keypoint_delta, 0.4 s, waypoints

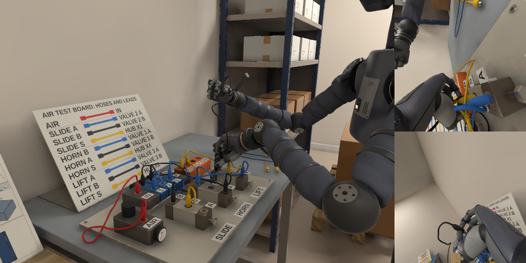R 83 114 1035, 1 -6 -100, -90 -44 2, 0, tips 18 35 106, 19 56 107, 7 45 62, -10 43 56, -22 42 51. L 53 344 879, -77 64 0, -1 -1 -100, 1, tips 17 -35 106, 18 -56 109, 6 -46 62, -10 -43 56, -22 -42 50. Base. Camera 1251, 0 25 97, 100 0 0

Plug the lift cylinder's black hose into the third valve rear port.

R500500500t502518491i505481485m500500500r500500500l500500500 L500501500501500489502500511t501508501i499491498m500502511r500502507l501503507 B500500500
